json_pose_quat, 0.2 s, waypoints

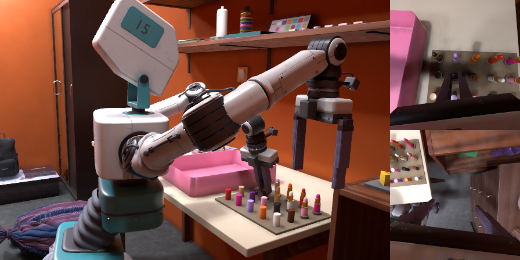R 389 -470 246, 0 0 -100, 0 -100 0, 128. L 517 -36 45, 31 15 -94, 42 -91 0, 18. Base. Camera -87 -1075 463, 30 94 -17, 95 -30 2
{"right": {"position": [0.389, -0.470, 0.246], "rotation": [0.000, -1.000, 0.001, 0.000], "gripper": 0.128}, "left": {"position": [0.517, -0.036, 0.045], "rotation": [0.038, -0.961, -0.213, -0.172], "gripper": 0.018}, "base": [0.000, 0.000, 0.000]}

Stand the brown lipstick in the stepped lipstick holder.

{"left": {"position": [0.518, -0.034, 0.064], "rotation": [0.038, -0.961, -0.213, -0.171], "gripper": 0.000}}
